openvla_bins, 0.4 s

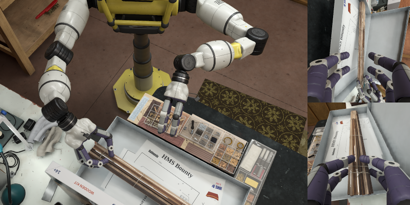R -233 263 1525, 58 69 43, -59 72 -35, 13, tips 29 -24 228, 29 14 225, -29 50 234, -29 -50 234. L 68 134 1535, -24 97 -1, -14 -5 -99, 67, tips 29 46 234, 29 -46 234, -29 -46 235, -29 47 234. Camera 1766, 0 -49 -87

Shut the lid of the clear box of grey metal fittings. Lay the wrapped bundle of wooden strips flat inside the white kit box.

125 144 131 118 123 125 26 128 129 128 128 127 127 128 128 127 128 129 127 128 128 128 128 128 128 84 128 128 128 128 128 128 128 128 128 128 128 128
